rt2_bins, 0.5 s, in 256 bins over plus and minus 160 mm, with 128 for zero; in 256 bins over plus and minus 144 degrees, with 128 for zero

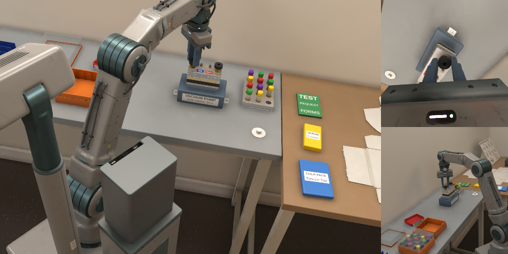R 151 -507 151, 0 0 -100, 94 -33 0, 26. Base. Camera -530 354 931, 43 -56 -70, -73 -67 9

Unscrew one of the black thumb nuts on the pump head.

0 128 128 128 128 128 90 160 128 128 128
